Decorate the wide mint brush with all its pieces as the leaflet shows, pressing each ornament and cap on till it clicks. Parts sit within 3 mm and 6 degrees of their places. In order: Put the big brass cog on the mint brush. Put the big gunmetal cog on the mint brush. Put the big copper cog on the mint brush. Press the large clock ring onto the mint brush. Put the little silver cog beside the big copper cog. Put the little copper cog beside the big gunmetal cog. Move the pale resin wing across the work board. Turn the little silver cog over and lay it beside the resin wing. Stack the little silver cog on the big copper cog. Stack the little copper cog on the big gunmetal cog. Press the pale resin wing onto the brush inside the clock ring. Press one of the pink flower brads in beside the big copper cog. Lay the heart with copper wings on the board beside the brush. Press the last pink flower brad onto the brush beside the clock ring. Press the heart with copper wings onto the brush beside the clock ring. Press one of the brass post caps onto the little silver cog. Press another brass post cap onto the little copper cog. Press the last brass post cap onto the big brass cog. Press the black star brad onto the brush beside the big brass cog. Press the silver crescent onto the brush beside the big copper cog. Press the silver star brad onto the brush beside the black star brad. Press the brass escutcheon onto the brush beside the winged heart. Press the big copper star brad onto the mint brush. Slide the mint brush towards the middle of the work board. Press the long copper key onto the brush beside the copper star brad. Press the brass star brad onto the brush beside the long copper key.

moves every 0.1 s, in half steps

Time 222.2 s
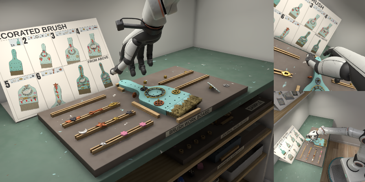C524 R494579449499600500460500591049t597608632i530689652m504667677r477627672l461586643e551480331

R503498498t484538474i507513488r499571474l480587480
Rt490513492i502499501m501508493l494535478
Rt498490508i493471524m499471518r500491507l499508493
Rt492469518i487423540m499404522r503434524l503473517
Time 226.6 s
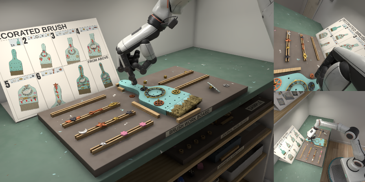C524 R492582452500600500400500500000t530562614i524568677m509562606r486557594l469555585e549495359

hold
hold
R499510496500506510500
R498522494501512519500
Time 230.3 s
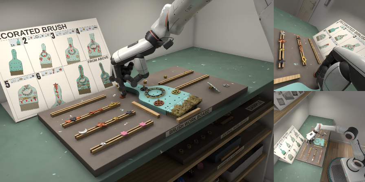C524 R483592450486599501401486505000t530562614i524569677m509562606r486557594l469555585e548496360

R491502497i499505501
R492500496i499504501
R496496498i500501500
R501488497i499503501
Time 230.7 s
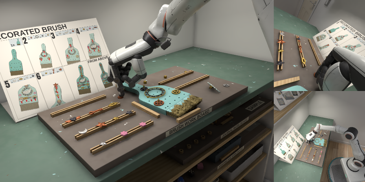C524 R481592450486599501401486505000t530562614i524568677m509562606r486557594l469555585e548496360

R502478499i499503501
R504466499500502500500i500501500
R509454499499514498500i500498499
R519446496499528496500
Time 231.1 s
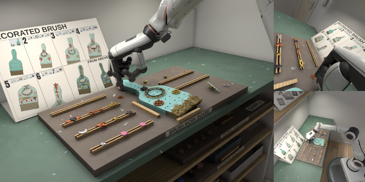C524 R482585450486599501401486510000t530562614i524568677m509562606r486557594l469555585e549493357

R548444492498534494500i500499500
R577450489497534495500
R594466489497534495500
R599484489498534494500
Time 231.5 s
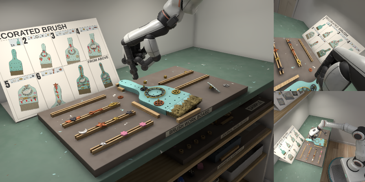C524 R497575449490599502407490535000t530562614i524568677m509562606r486557594l469555585e554485344

R601500489497532492500
R603508488497532492500
R601518489497534492500
R597522490497534492500
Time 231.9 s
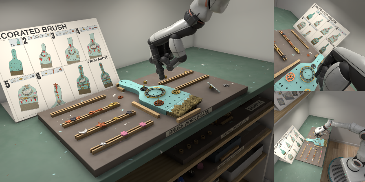C524 R519577447494600502419494558000t530562614i524568677m509562606r486557594l469555585e560480334

R583528490497534492500
R563530493497532492500
R540528495497526492500
R522522497498516494500
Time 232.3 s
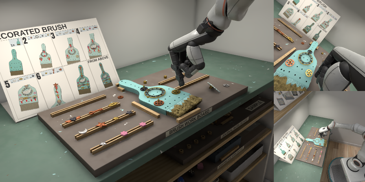C524 R533583445497600500435498576000t530562614i524568677m509562606r486557594l469555585e562479329

R509512496499508496500
hold
R499500498
hold
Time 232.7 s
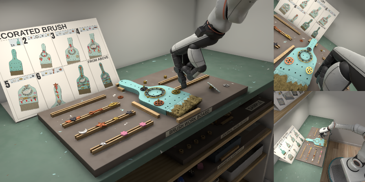C524 R535585445499600500437499578000t530562614i524568677m509562606r486557594l469555585e561479328

hold
hold
R499502498
R499506498
R499510498
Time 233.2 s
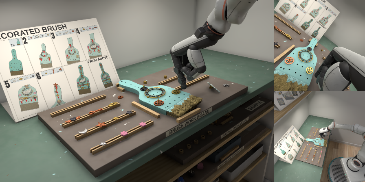C524 R534586445499600500437500578000t530562614i524568677m509562606r486557594l469555585e561479329

R499510498
R498510497
R498510497
R498510497
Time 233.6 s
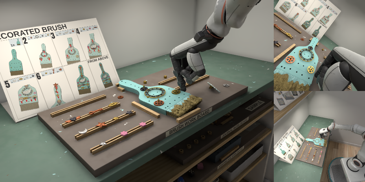C524 R534588445499600500437500578000t530562614i524568677m509562606r486557594l469555585e561479330

R498508497
R498504497
R495502496
R493500493
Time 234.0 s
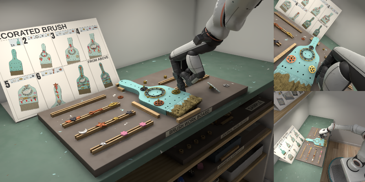C524 R533590444499600500437500578000t530562614i524567677m509562606r486557594l469555585e561479330

R492500491i500501500
R493498493
R493498493
R493498493
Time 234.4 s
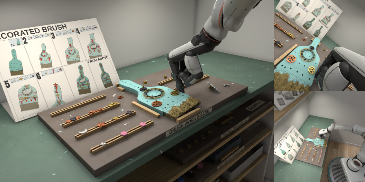C524 R532590443499600500437500578000t530562614i525565676m509562606r486557594l469555585e561479329

R493500493
R493498493i499504501
hold
R498498497i499505502
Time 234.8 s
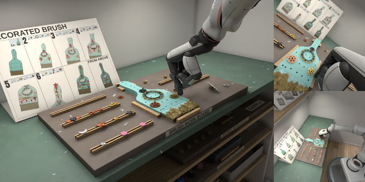C524 R531590442499600500437500578000t530562614i525565676m509562606r486557594l469555585e561479328

Ri499503501
hold
hold
R505492504
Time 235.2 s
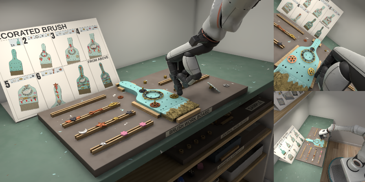C524 R531589442499600500437500578000t530562614i525566676m509562606r486557594l469555585e561478328

R513484508
R520470511
R524462510
R525462512
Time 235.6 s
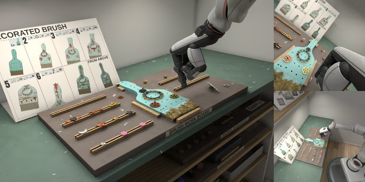C524 R535583445499600500437499578000t530562614i525566676m509562606r486557594l469555585e561478327

R521470510
R512482504
R504494499
hold
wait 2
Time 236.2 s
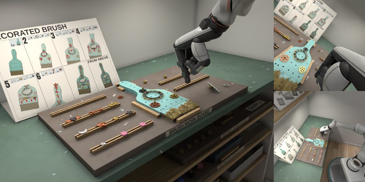C524 R537580446499600500437500578000t530562614i525566676m509562606r486557594l469555585e562478327

Rt500501511i498514504
Rt498491539i497537507
Rt494458560i495562504
Rt493426548i499559499l501501500
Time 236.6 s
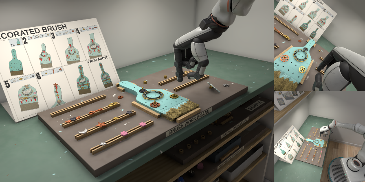C524 R537580446499600500437500578008t527553654i521602683m509562606r486557594l469555585e562478327

Rt494433522i500541495
Rt498464501i501524494
Rt499487497
hold
